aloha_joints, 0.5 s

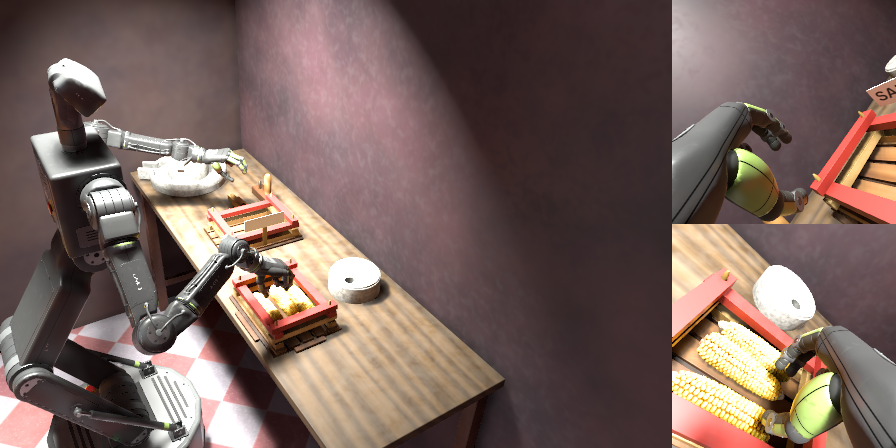R joints -4 44 -1 125 27 -73 23, 428 -327 121, 10 -6 -99, 100 1 9, 46, tips 14 16 124, 24 77 125, 7 77 126, -10 40 63, -21 40 57. L joints 43 63 -60 91 -12 13 72, 581 258 190, 58 -35 -73, -52 53 -67, 52, tips 15 -13 124, 24 -80 125, 6 -80 125, -10 -40 66, -22 -39 60. Torso joints 447. Base. Camera -174 -1480 1175, 48 69 -53, 84 -55 5
[0.757, 1.107, -1.055, 1.592, -0.202, 0.224, 1.254, 0.54, 0.015, -0.013, 0.124, 0.024, -0.080, 0.125, 0.006, -0.080, 0.125, -0.010, -0.040, 0.066, -0.022, -0.039, 0.060, -0.063, 0.762, -0.011, 2.180, 0.478, -1.273, 0.400, 0.48, 0.014, 0.016, 0.124, 0.024, 0.077, 0.125, 0.007, 0.077, 0.126, -0.010, 0.040, 0.063, -0.021, 0.040, 0.057, 0.447, 0.000, 0.000, 0.000]

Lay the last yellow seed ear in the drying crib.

[0.761, 1.107, -1.059, 1.592, -0.203, 0.224, 1.257, 0.54, 0.015, -0.013, 0.124, 0.024, -0.080, 0.125, 0.006, -0.080, 0.125, -0.010, -0.040, 0.066, -0.022, -0.039, 0.060, -0.438, 0.890, 0.481, 1.980, 1.109, -0.755, -0.015, 0.48, 0.015, 0.016, 0.124, 0.024, 0.077, 0.125, 0.006, 0.077, 0.126, -0.010, 0.040, 0.066, -0.021, 0.040, 0.059, 0.447, 0.000, 0.000, 0.000]
